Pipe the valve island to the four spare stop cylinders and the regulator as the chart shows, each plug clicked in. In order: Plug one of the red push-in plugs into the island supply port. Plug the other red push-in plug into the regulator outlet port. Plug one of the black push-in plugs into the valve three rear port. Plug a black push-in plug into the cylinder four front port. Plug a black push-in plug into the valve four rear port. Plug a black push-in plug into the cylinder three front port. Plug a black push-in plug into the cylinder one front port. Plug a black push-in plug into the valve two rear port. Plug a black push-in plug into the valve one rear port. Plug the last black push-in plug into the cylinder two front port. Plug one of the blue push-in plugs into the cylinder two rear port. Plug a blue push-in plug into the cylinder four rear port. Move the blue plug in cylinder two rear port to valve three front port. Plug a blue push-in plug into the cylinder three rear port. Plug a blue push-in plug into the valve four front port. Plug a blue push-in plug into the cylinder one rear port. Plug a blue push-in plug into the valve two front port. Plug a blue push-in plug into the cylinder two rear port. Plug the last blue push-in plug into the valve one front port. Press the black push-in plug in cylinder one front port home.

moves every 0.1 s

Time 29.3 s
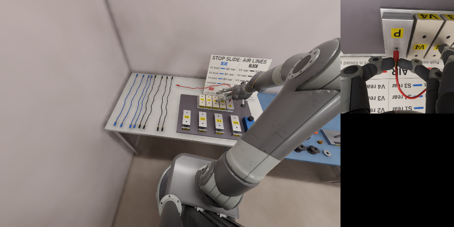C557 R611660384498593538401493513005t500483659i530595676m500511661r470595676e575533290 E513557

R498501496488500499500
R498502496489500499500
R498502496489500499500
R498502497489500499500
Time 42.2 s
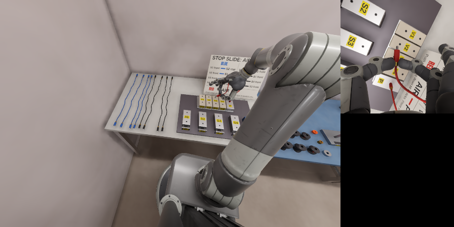C557 R584640374468595505473486595005t500484659i530595676m500512661r470594676e565532293 E513557

R539496471504493483500
R539497470505493483500
R539498469505494483500
R540498468505495483500
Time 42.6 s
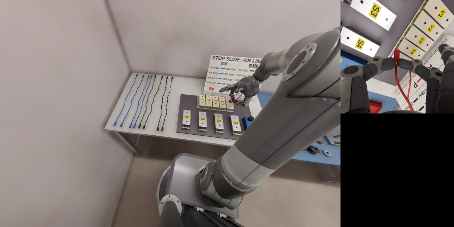C557 R602639361492599511460487591005t500484659i530595676m500512661r470594676e561526281 E513557

R539500467506495484500
R538502466506496485500
R537504465506497485500
R536506465507497485500
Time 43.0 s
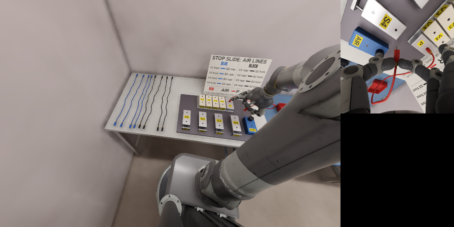C557 R619641346513597521452487587005t500484659i530595676m500512661r470594676e557521269 E513557

R535510465507498486500
R533515466506498486500
R528520474506498488500
R521522482505499490500
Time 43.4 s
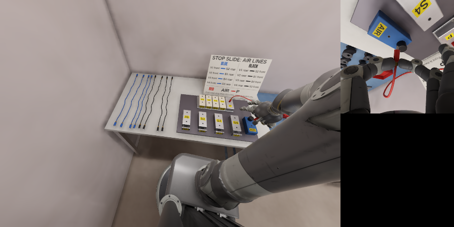C557 R633648334529591531447488584005t500484659i530595676m500512661r470594676e556520263 E513557

R514521489504500492500
R507517496503500495500
R502510499501500497500
R500503500t500517488i500499500m500475482
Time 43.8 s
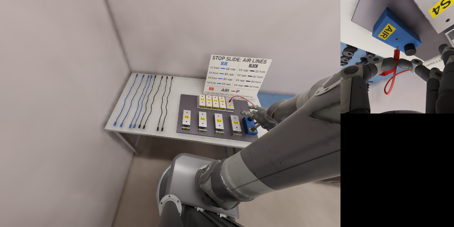C557 R636653332535587534446489583005t500484659i530595676m500512661r470594676e559521265 E513557

Rt500514491i500496502m500479487r500497502
Rt500510493i500494502m500485490r500495502
Rt500509494i500497501m500486492r500497501
Ri500501500r500500499
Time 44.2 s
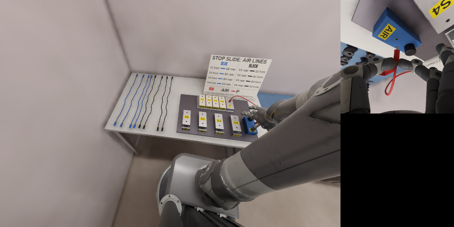C557 R636653332535587534446489584005t500484659i530590678m500512661r470590678e559521265 E513557

R500501500i500503499r500503499
R500503500
R500505500500501499500
R499507500500501497500i500502499r500501500
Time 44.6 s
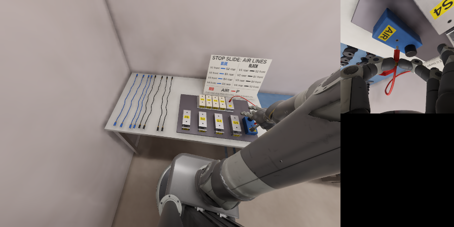C557 R636655332536587534447490584005t500483659i530593677m500512661r470594677e560521266 E513557

R498508500500500497500
R499508500500500498500
R501507500
R501505500500500499500
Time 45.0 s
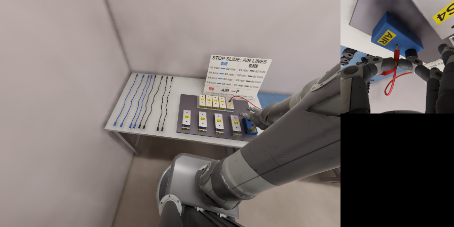C557 R636658332539586534447491584005t500483659i530594676m500512661r470594677e561522268 E513557

R501504500
R501503502
R503503502
R503504502
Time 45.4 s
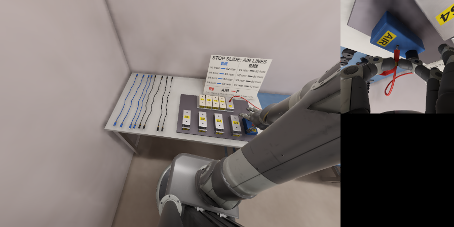C557 R636660333539586534446491584005t500484659i530594676m500512661r470594677e563523269 E513557

R502503501
R500502500t500510493m500486491
R498502499499500501500t500512492m500483489
R497501499496500505500t500513491m500480487
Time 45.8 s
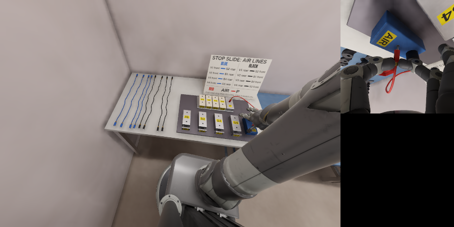C557 R637660333538587533447491584005t500484659i530594676m500512661r470594677e564523270 E513557

R495500499493499508500t500515490m500477485
R494500499491499509500t500517488m500475482
R495501498491500509500t500518487m500473480e497503514
R495501499491500509500
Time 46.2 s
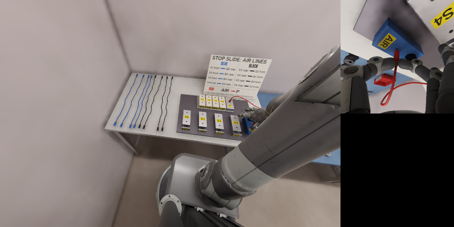C557 R635660332526594522447495584005t500484658i530594676m500512661r470594677e562524274 E513557

R495501499491499510500
R495502499491500510500
R496502499493500508500
R498504499
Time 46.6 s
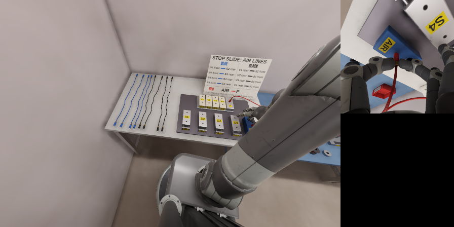C557 R633660332514598512446498584005t500484658i530594676m500512661r470594677e564525279 E513557

R499506500499500502500
R499507500
R498508499
R497509498
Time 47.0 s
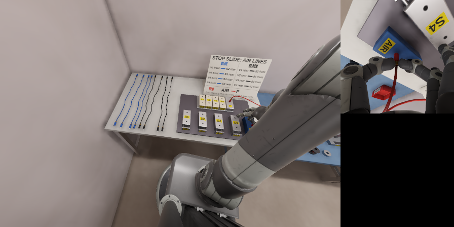C557 R633661332514598512446498584005t500484658i530594676m500512661r470594677e565526280 E513557

R497509499
R500507500
hold
hold
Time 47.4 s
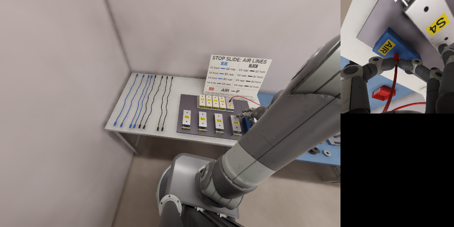C557 R633661332514598512446498584005t500484658i530594676m500512660r470594677e565526281 E513557

hold
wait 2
R500500500500500500500
hold
hold
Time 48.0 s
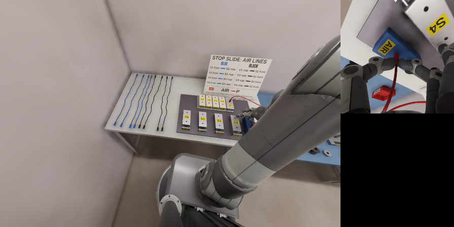C557 R633661331514598512446498584005t500484658i530594676m500512661r470594677e565526280 E513557

hold
Rt500517489m500475483
Rt500508495m500488493
Rt500499500m500499500
Rt500498500m500502500
Rt500497500m500503500
Rt500496500m500505500
Ri500502499r500502499
Rt500499500i500515492r500516491
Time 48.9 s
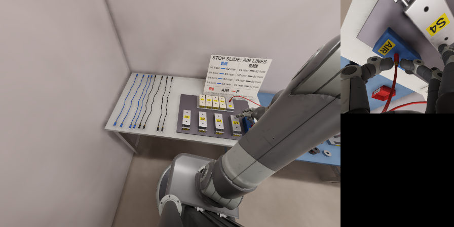C557 R633661331514598512446498584012t500480658i530594676m500516661r470594677e565526280 E513557

Ri500517491r500517491
R499497500t500496500i500517490m500506500r500517490
R498491499499500500500i500515489r500516489
R496479497i500513490r500513490
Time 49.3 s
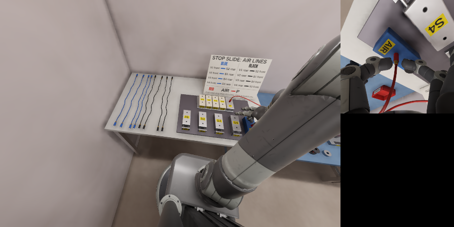C557 R632660331514598511446498584019t500478658i530613666m500520661r470614666e564526279 E513557

R495465496i500510492r500510492
R494455495
R493451495i500503497r500503497
R494449495m500500499
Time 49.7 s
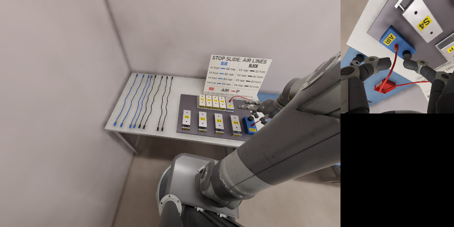C557 R630641329514598511446498584023t500476658i530623658m500522661r470624658e556521267 E513557

R494449494
R493448494i500501500r500503497
R492449495
R485454497499499502500
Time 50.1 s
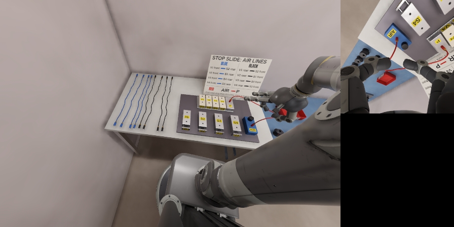C557 R626619327514598511446498584023t500476658i530626656m500522660r470622660e550519253 E513557

R474461499498496504500
R463476502497493506500
R455493505496491507500
R451508507495490508500
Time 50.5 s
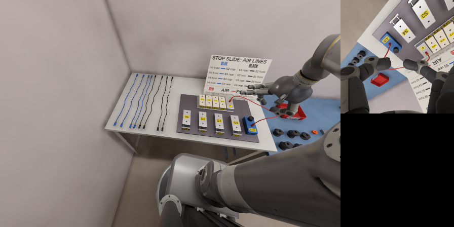C557 R611608327506599509439497579023t500476658i530625657m500522660r470622659e546519246 E513557

R450515508495490508500
R451517508496490508500
R452518508496490507500
R452519507495491507500
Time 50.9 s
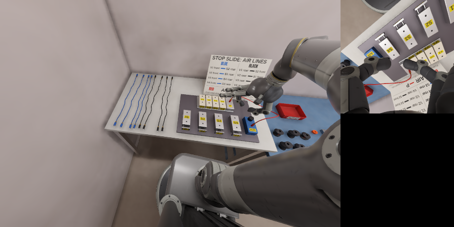C557 R590615330495600503428495569023t500476658i530625657m500522660r470622659e545519246 E513557

R452519508495491507500
R453519508495490507500
R453519508495490507500
R453519508495491506500
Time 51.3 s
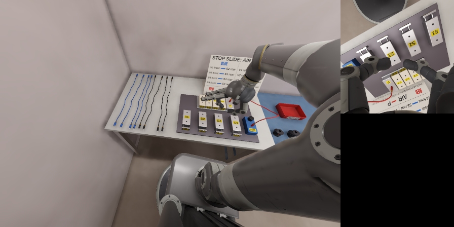C557 R569623333486599493419493558023t500476658i530625657m500522660r470622659e546519251 E513557

R452519508495491506500
R452518508494491506500
R453518508494491506500
R453519508494491505500
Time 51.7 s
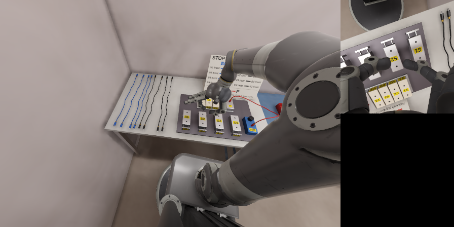C557 R547631336481596482412491547023t500476658i530625657m500522660r470622659e546519262 E513557

R452519508494491505500
R452519508494491505500
R453518508494491505500
R453518508494491505500
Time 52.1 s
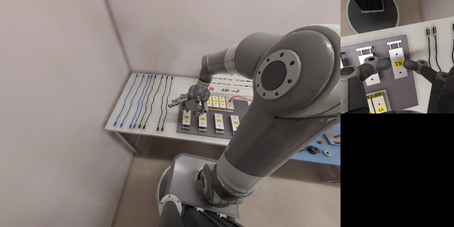C557 R526640339478592469407490535023t500476658i530625657m500522660r470622659e544523277 E513557

R452519508494491504500
R452520508494492503500
R452520508494492503500
R454522507494492504500
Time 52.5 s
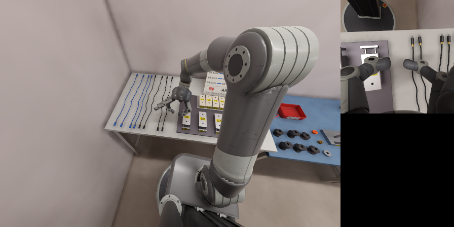C557 R505648342479588456403489523023t500476658i530625657m500522660r470622659e538530294 E513557

R456525505493492503500
R462527501494493502500e481523532
R471527499497495502500
R482523496499497502500
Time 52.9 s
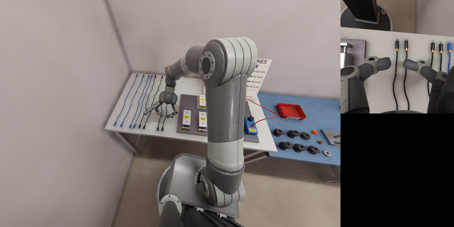C557 R488660342482582446402488514023t500476658i530625657m500522660r470622659e531540309 E513557

R492519496500499501500
R497512497
hold
hold
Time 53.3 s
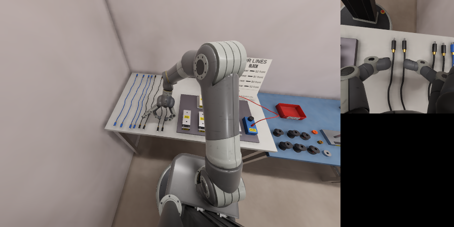C557 R485666341482582446402487513023t500476658i530625657m500522660r470622659e529543311 E513557

hold
R500504494499500500500
R499510487
R498516482
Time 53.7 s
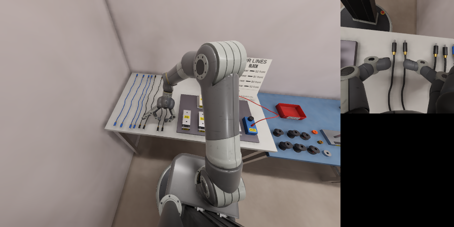C557 R485668338482582445402487513023t500476658i530625657m500522660r470622659e529543311 E513557

R498519482
R499520486499500500500
R499518491
R500514496
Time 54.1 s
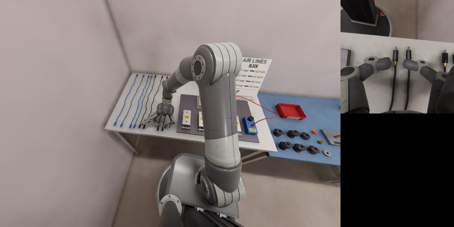C557 R485676332482581444402487513023t500476658i530625657m500522660r470622659e528545314 E513557

R500508498
R500503499r500504496
R500502500r500504496
Rr500505495
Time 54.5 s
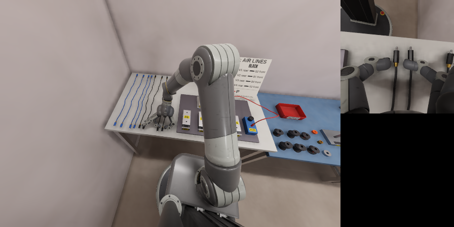C557 R485678332482581444402487513023t500476658i530625657m500522660r470623659e528546315 E513557

Rt500504500m500496500r500503497
Rt500505500r500502498
Rm500496500
Rt500503500m500496500
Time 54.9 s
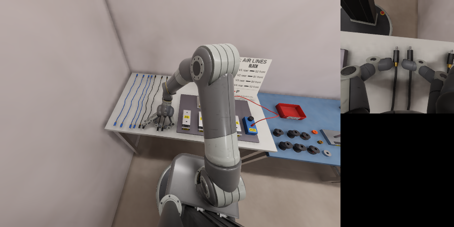C557 R485678332482581445402487513015t500480657i530625657m500518659r470623658e528546315 E513557

Rt500503501m500496501
Rm500496501
Rt500503500m500495500
Rt500504500m500495500
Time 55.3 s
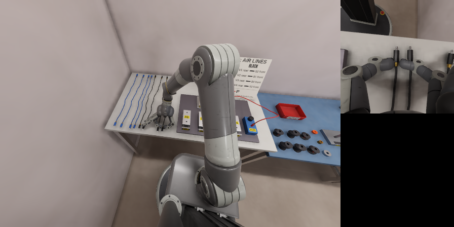C557 R485678332482581445402487513008t500482658i530625657m500514660r470623658e528546315 E513557

Rt500504500m500495500
Rt500499500m500499500
Rt500503498i500498501m500493496r500499500
R500497499t500504497i500497503m500492495r500498501
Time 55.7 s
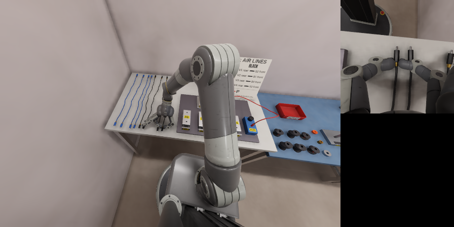C557 R485678332482581445402487513005t500483658i530624658m500512661r470623659e528546315 E513557

R500493499t500504498i500497503m500493496r500498502
R500487500i500494505r500499501
R500484500t500505498i500496503m500492496
R500484500t500505497i500497502m500491495r500499500
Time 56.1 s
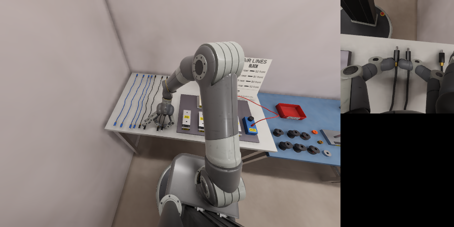C557 R485673332482581445402487513005t500483658i530616664m500512660r470619662e528543312 E513557

R500487500t500506497i500500499m500490495r500497502
R500493500i500501499r500495504
R500498500t500507496i500501499m500489494r500492506
Ri500501499m500488493
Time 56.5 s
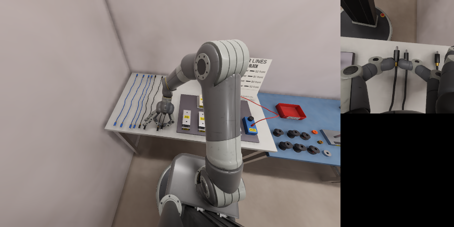C557 R485669332482581445402487513005t500483658i530611668m500512661r470615665e529541310 E513557

Rt500508496i500501499m500487493
Ri500501499m500487492r500495503
R501499500t500509495i500501499m500486492r500495503
R504493498i500502499r500494504
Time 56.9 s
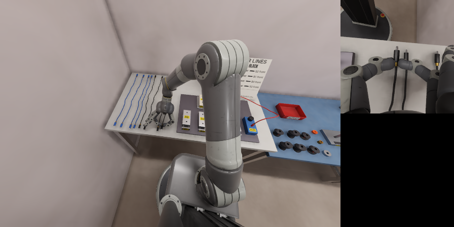C557 R485669332482581444402487513005t500483658i530606671m500512661r470607670e529541310 E513557

R508486496i500502498r500494504
R516478491500499500500
R524474486r500498501
R531471481500498500500t500510494m500484490e511478468
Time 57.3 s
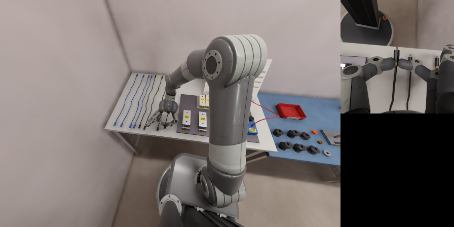C557 R491661328482581445402487512005t500483658i530603673m500512661r470602674e533535302 E513557

R536470480t500512493i500505497m500482489
R537471479499498499500i500506496m500481488
R538472479499498499500t500513492i500506496m500480487
R539473482500498499500i500505496m500479487
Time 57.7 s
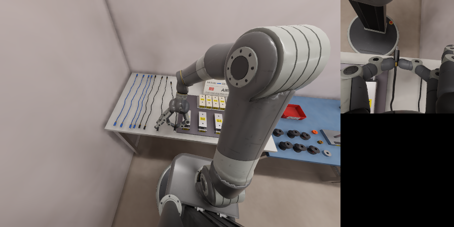C557 R507648319484582445401487510005t500483658i530605672m500512661r470602673e539526286 E513557

R541474487502498499500t500514492i500506496r500501499
R543478498506498498500m500478486r500502499
R544482510510499497500t500515491m500477485r500501499
R541488522513500497500m500477484
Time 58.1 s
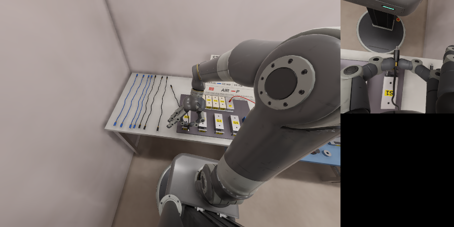C557 R526638318486587453401488507005t500484659i530608670m500512661r470604672e543521270 E513557

R537494531516501496500
R532499537517501495500t500516490m500475483r500498501
R526502539517501495500
R522505542518502496500t500516489i500501499m500474482r500497501
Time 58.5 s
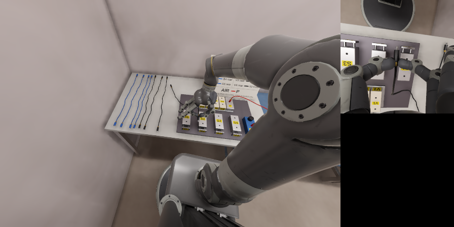C557 R540637334490597476401491506005t500484659i530609670m500512661r470602673e545520266 E513557

R520508544518503496500
R518509544518503495500t500517488m500473480r500497501
R517510545518503494500t500518488i500502498r500497501
R516510546519503495500i500503498m500472479r500497502
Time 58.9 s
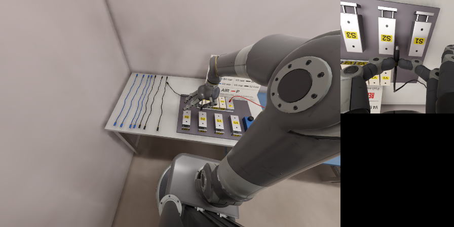C557 R548642353496600501400496509005t500484659i530605672m500512661r470599674e545520269 E513557

R516510546519503495500
R517511545519503495500
R517511546519503495500t500518487i500503498r500498501
R519510545518502496500
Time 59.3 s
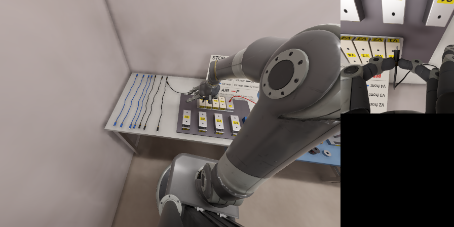C557 R556646374504596527401500513005t500484659i530606672m500512661r470596676e546522275 E513557

R521509544518501496500
R526508542517500497500
R528506538516497498500
R525503525511495500500
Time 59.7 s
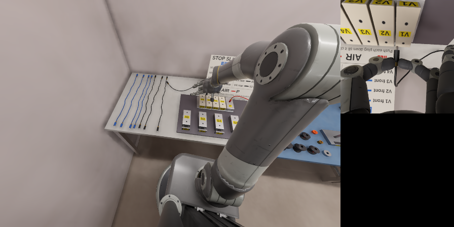C557 R566650392507587548401501512005t500484659i530606672m500512661r470596676e551525284 E513557

R520499511505494502500
R517496505503494502500e526503498
R517498505502494502500t500517488m500474481r500498500e525504498
R516498503501493503500t500515489i500501499m500476483r500497501e528505497
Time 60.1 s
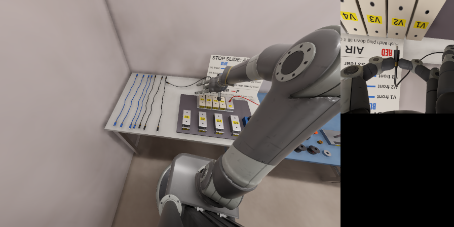C557 R574649396500585553400498503005t500484659i530606672m500512661r470595676e561527285 E513557

R518497499500491504500t500512492i500499500m500481487r500495502e531505494
R519496495499490505500t500511493i500501499m500483489r500497501
R520498495498489505500t500513491m500479486r500500501
R520506496498489505500t500515490i500507496m500477484r500502499
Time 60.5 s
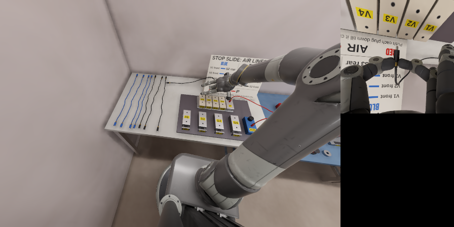C557 R582648395487586550401492489005t500484659i530600675m500512661r470591678e574530282 E513557

R518512497500490504500t500517489m500474482r500503499
R511516499502494503500t500518487m500472479
R504514500502497502500
R500508501t500517489m500474482
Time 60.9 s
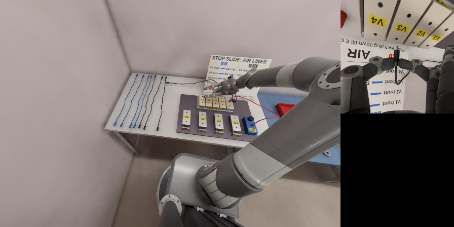C557 R586654394478584549403487479005t500484659i530606671m500512661r470594677e586535283 E513557

Rt500513491i500499500m500479486r500497501
Rt500510493i500498501m500484490r500495502
Rt500509494i500500499m500485491r500498501
R500501500r500501500
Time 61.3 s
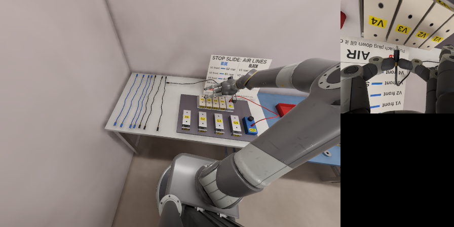C557 R586654394478584549403487478005t500484659i530601675m500512661r470590678e587535283 E513557

R499504500501500501500i500506496r500503499
R499506500
R500508500501501502500
R500509500502501502500
